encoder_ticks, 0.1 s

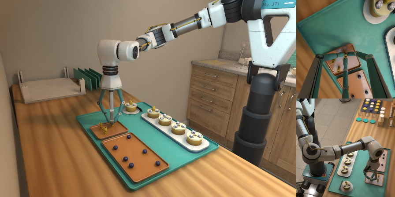R joints 56 47 -68 92 67 -86 -85, 594 -309 34, 0 0 -100, -59 81 0, 11, tips 0 -12 200, 10 6 200, -11 6 200. Torso joints 483. Base. Camera 901 370 414, -55 -76 -35, -82 57 4
2684,2586,1270,3094,2812,1066,1078,11,0,-12,200,10,6,200,-11,6,200,483,0,0,2048

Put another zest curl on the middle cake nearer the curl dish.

2683,2587,1270,3095,2811,1068,1080,0,0,-7,200,5,3,200,-5,3,200,483,0,0,2048
